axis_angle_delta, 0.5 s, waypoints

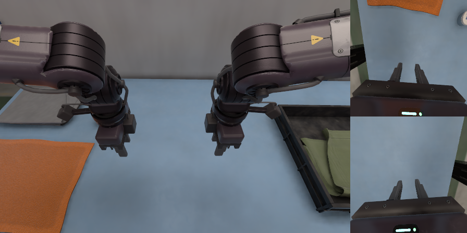R 383 -114 173, 1 0 -100, -100 -2 -1, 34. L 381 140 172, 1 0 -100, 100 1 1, 34. Base. Head 0 49. Camera 133 2 577, 66 0 -75, 0 -100 0

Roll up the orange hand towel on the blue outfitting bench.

right position: 0.0 -0.1 0.0; rotation: 1.00 -0.02 -0.01 0.1
left position: 0.0 -0.1 0.0; rotation: 1.00 -0.03 -0.03 0.1
base: 0.0 7.1 0.1
